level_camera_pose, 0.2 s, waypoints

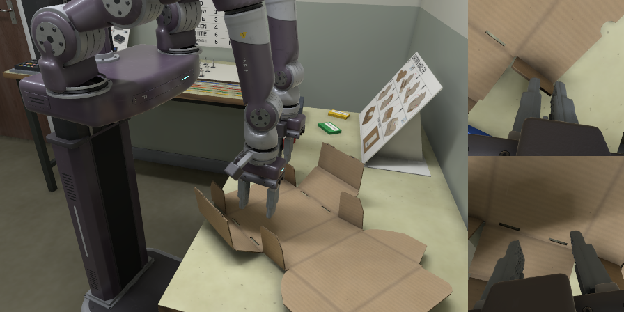R 57 474 624, -1 100 1, 88 1 -47, 54. L 138 469 835, 3 100 -2, -88 3 47, 15. Base. Camera 549, 1 49 87, 100 -1 0
R514619406499600501588501453054 L535617459503600498412503547015 B500500500

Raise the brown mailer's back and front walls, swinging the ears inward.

L535618459503600498412503547016
